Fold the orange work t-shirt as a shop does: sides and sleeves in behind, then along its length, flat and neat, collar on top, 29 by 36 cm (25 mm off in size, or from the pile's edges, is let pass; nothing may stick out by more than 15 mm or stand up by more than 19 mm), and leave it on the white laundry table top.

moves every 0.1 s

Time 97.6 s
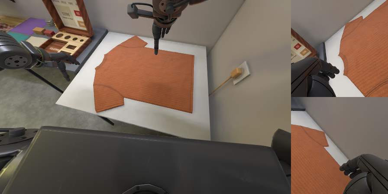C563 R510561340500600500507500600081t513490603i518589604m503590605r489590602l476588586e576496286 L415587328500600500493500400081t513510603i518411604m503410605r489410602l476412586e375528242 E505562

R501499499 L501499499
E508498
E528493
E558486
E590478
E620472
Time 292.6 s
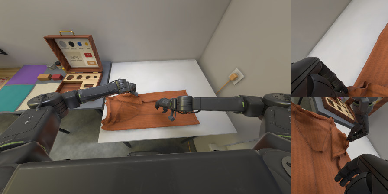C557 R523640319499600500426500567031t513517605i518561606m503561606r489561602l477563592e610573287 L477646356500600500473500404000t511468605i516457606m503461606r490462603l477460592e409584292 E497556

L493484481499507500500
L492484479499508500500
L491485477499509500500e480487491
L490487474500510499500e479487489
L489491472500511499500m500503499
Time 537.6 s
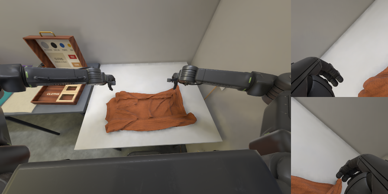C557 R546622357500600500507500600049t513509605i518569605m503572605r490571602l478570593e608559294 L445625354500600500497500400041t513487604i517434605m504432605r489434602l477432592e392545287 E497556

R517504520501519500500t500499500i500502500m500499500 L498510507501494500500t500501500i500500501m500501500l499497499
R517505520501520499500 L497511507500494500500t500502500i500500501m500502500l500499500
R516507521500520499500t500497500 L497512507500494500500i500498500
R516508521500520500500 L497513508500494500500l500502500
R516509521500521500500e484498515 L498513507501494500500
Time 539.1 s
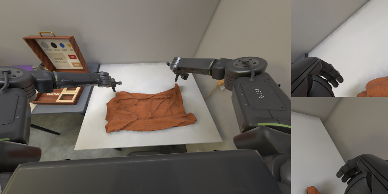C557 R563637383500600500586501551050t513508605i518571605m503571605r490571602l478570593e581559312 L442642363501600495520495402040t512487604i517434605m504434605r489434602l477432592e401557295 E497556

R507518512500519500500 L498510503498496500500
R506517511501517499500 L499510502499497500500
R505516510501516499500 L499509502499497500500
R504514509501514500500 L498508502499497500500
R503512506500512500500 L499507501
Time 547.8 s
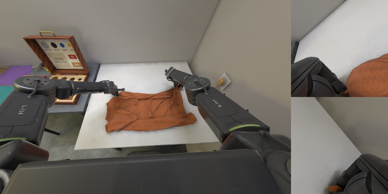C557 R565661387500600500595500532000t512528605i517541605m503541606r490538602l476574592e554582312 L443660363503600492526492404000t512471605i517458605m503461605r489462602l477460592e408568298 E497556

R500494497500497500500 L499496499
R501489497500495500500 L498491499501500500500
R502484497500493500500 L498487498502501501500
R502481495500492500500 L498483498
R502479494500491500500 L497481497502501501500
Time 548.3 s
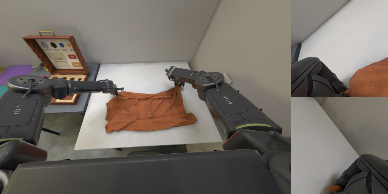C557 R565656386500600500592500540000t512528605i517541605m503541606r490538602l476575592e565575313 L442656362502600494525493404000t512471605i517458605m503461605r489462602l477460592e406566296 E497556

R502478494500490500500 L497479498502501500500
R503477494500489500500 L495479498502501500500
R503476494500488500500 L495478498502501501500e492486497
R503476493499487500500 L494477497502501501500e492486496
R503476492499486500500 L494477496502502501500e491486495
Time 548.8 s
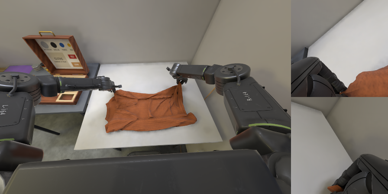C557 R566647384500600500584499554000t512528605i517541605m503541606r490538602l476575592e578565312 L440647362501600497524496403000t512471605i517458605m503461605r489462602l477460592e401561294 E497556

R504476491500485500500 L493476496e490485494
R504477490500484500500 L492477495501502500500
R504477488500483500500 L492477495501502500500
R504477487500483501500 L492477494501503500500
R505478486500484500500 L492478493
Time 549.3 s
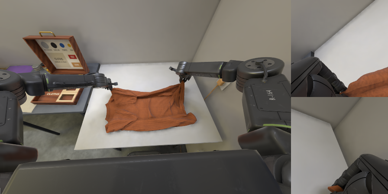C557 R567637380501600500569499573000t512528605i517541605m503541606r490538602l476575592e590557308 L437638360500600498521498402000t512471605i517458605m503462605r489462602l477460592e396555290 E497556

R505479486500484500500 L492479493501503500500
R505481486499485500500 L491481493
R504483486499486500500 L491482493500502500500
R504484486499487500500 L492484493500502500500
R504486488500489500500 L493485493
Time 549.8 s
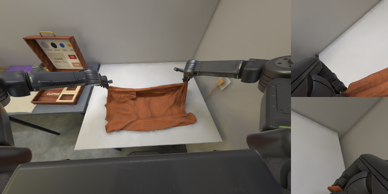C557 R569629374501600500551500586000t513528605i517541605m503540606r490538602l476575592e600551301 L433630357500600499518499402000t512471605i517458605m503462605r489462602l477460592e390551285 E497556

R504488489500490501500 L493488494501502500500
R503491491500493501500 L495490495
L497495497
hold
hold
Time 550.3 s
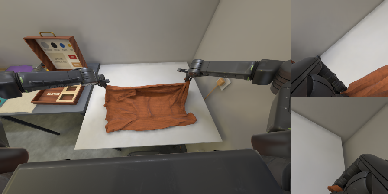C557 R570626372500600500542500591000t513528605i517541605m503540606r490538602l476575592e605549297 L431627356500600500516500401000t512471605i517458605m503462605r489462602l477460592e388549282 E497556

hold
hold
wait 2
R500500500
R500500501
hold
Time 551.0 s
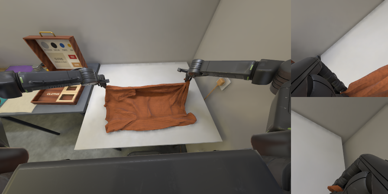C557 R570626372500600500543500590000t513528605i517541605m503540606r490538602l476575592e605549298 L431627356500600500516500401000t512471605i517458605m503462605r489462602l477460592e388549282 E497556

hold
hold
R501495495500498500500 L500495496e501495501
R501491491501496499500 L500490493
R501486486501494499500 L500485489501501500500
R501484483501492500500 L500484487
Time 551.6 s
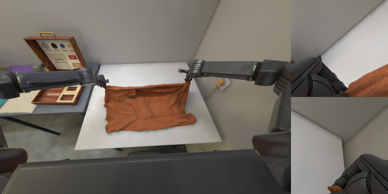C557 R571625370501600501539499592000t513528605i517541605m503540606r490538602l476575592e607548295 L431625354500600500516500401000t512471605i517458605m503463605r489462602l477460592e387548281 E497556

R501481480501491500500 L500482485501502500500
R501480479501490500500 L500481483
R501480476501489499500 L500480481501502501500
R501480474500489499500 L500480480
R501480472501488500500 L500480478501502500500
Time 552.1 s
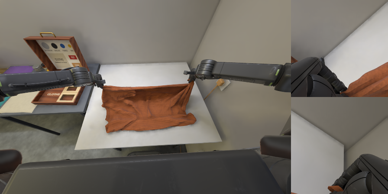C557 R571617361501600502525498597000t513528605i517541605m503540606r490538602l476575592e615546286 L431617348499600502513502401000t512471605i517458605m503463605r489462602l477460592e383546275 E497556

R502481471501488500500 L501481477501502500500
R502483470501489500500e519507467 L501482476501502500500
R502484470500490500500 L501484475501502500500e491496481
R501486469500490500500 L501485475500502500500
R501500499500500500500 L501500501500500500500e502501503
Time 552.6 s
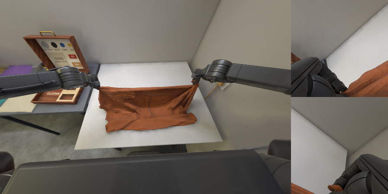C557 R572610353501600504513496599000t514528605i517541605m503540606r490538602l476575592e622546276 L432608338500600504511504401000t512470605i517458605m503463604r489462602l477460592e379543266 E497556

hold
hold
hold
hold
hold
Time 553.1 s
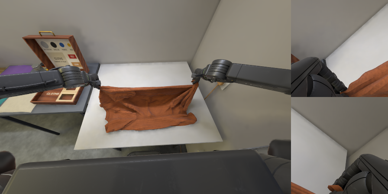C557 R572610352501600504513496599000t514528605i517541605m503540606r490538602l476575592e621545276 L432610340500600503511503401000t512470605i517458605m503463604r489462602l477460592e379544268 E497556

B500507500
B500521499
B500536499
B501543499
B501540499
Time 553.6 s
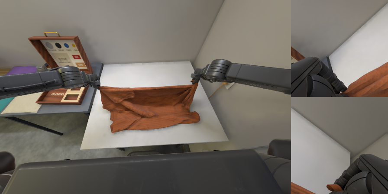C557 R571610352500600504513496599000t513528605i517541605m503540606r490538602l476575592e619545277 L431610340499600503511503401000t512470605i517458605m503463604r489462602l477460592e378544268 E497556

B500529499
hold
hold
hold
hold
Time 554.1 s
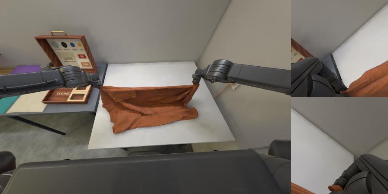C557 R572610352500600504514496599000t514528605i517541605m503540606r490538602l476575592e620546276 L432609341499600503511503401000t512470605i517458605m503463604r489462602l477460592e378544269 E497556

hold
hold
hold
hold
hold
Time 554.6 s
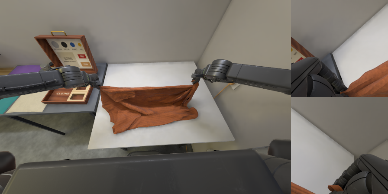C557 R572610352501600504513496599000t514528605i517541605m503540606r490538602l476575592e621545276 L432610341500600503511503401000t512470605i517458605m503463604r489462602l477460592e380544268 E497556

hold
hold
hold
E499499
E486496
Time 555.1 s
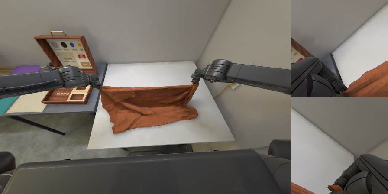C557 R572610352501600504513496599000t514528605i517541605m503540606r490538602l476575592e621545276 L432610340500600503511503401000t512470605i517458605m503463604r489462602l477460592e379544268 E497556

E462490
E431482
E399474
E372467
E353461
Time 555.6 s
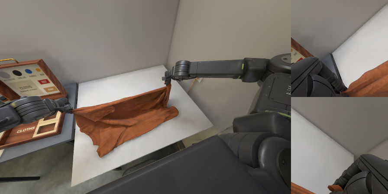C551 R523612369499600504476496597000t514528605i517541605m503540606r490538602l476575592e597547316 L397611307499600503547503412000t512470605i517458605m503463604r489462602l477460592e375546220 E475551

E342459
E341458
E350461
E368465
E394472
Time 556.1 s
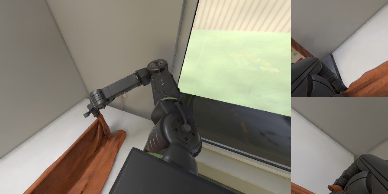C539 R417616341497600502413496550000t514528605i517541605m503540606r490538602l476575592e507551358 L375615207497600501596503473000t512470605i517458605m503463604r489462602l477460592e422550131 E429538

E426481
hold
hold
hold
hold
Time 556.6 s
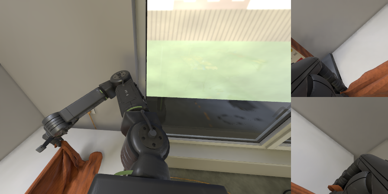C535 R392617316496600501404496526000t514528605i517541605m503540606r490538602l476575592e474553355 L385617176497600500600503498000t512470605i517458605m503463604r489462602l477460592e450551114 E414535

hold
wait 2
E503501
E520505
E547512
E580521
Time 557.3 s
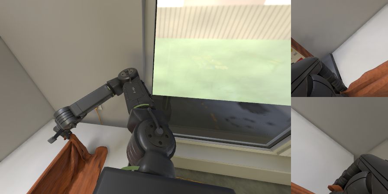C536 R402616327496600501407496536000t514528605i517541605m503540606r490538602l476575592e487552357 L380616188497600500599503487000t512470605i517458605m503463604r489462602l477460592e438550120 E420536

E611529
E636535
E653540
E660542
E658541
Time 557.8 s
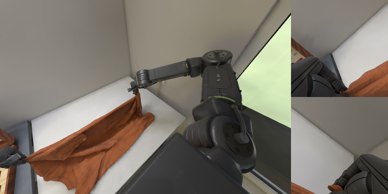C548 R493613370498600504456496590000t514528605i517541605m503540606r490538602l476575592e577548334 L384612282498600502564503424000t512470605i517458605m503463604r489462602l477460592e380547193 E463547

E646538
E625533
E596525
E561516
hold
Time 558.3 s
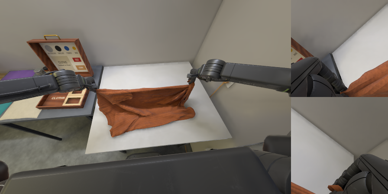C556 R569610354501600504511496599000t514528605i517541605m503540606r490538602l476575592e620546279 L429610339500600503514503401000t512470605i517458605m503463604r489462602l477460592e378544265 E496556

hold
hold
hold
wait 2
R500498494500499500500 L500498495
R500496490500497500500 L500496491
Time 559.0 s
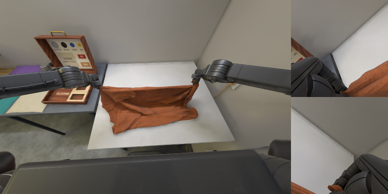C557 R572610351501600504513496599000t514528605i517541605m503540606r490538602l476575592e621546276 L432610340500600503511503401000t512470605i517458605m503463604r489462602l477460592e379544268 E497556

R501494484500496500500 L501494486501501500500
R501492481501495500500 L501492483
R502491478501494500500 L501492481501502500500
R501491477501493500500 L501491480
R501491476500493500500 L501491479500502500500
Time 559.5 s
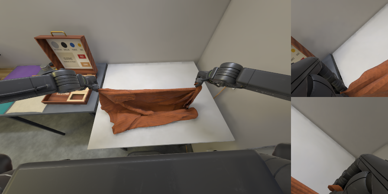C557 R572607344500600505505495600000t514528605i517541605m503540606r490538602l476575592e625548268 L433606333500600505509505401000t512470605i517458605m503463604r489462602l477460592e377545263 E497556

R501491476500493500500 L501491479500502500500
R501491477500493500500 L501492479
R501492478500493500500 L501493481500502500500
R501493481500494500500 L501493483
R501494484500496500500 L500494487
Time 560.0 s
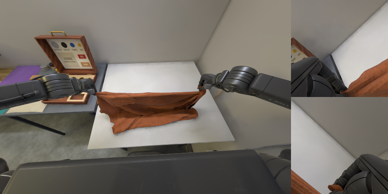C557 R573603335500600505495495600000t514528605i517541605m503540606r490538602l476575592e628551257 L433603325500600505507505400000t512470605i517458605m503463604r489462602l477460592e374546256 E497556

R501496489 L500496491
R501498495500499500500
hold
hold
hold
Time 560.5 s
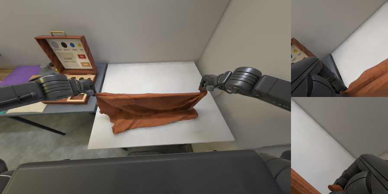C557 R573603333500600505494495600000t514528605i517541605m503540606r490538602l476575592e629552254 L433603324500600504507504400000t512470605i517458605m503463604r489462602l477460592e374546255 E497556

hold
R500498498 L500498499
R500494498e500494501 L500494499e500492500
R500487499e500487501 L500487499e500485500
R500480499e500479501 L499480499e500478500
